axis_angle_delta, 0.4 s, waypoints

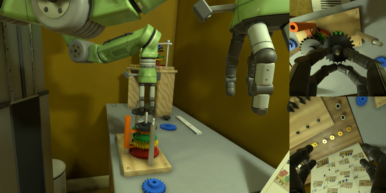R 486 -305 298, 9 -2 -100, 21 98 0, 100, tips 18 -58 146, 18 58 146, -18 58 146, -18 -58 146. L 339 80 170, 3 0 -100, 1 100 0, 21, tips 18 18 146, 18 -19 146, -18 -7 142, -18 5 142. Base. Camera 320 -546 335, 2 98 -20, 100 0 5

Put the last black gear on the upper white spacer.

right rotation: 0.00 1.00 0.02 0.1; gripper: 10.0; thumb: 0.0 0.0 0.0; index: 0.0 0.0 0.1; middle: 0.0 0.0 0.1; ring: 0.0 0.0 0.1
left position: 0.0 0.0 -2.8; rotation: -0.31 -0.89 0.35 0.1; gripper: 0.6; thumb: 0.0 -1.4 -0.5; index: 0.0 2.0 -0.7; middle: 0.0 0.7 -0.3; ring: 0.0 -0.7 -0.3
base: 0.0 0.0 0.0
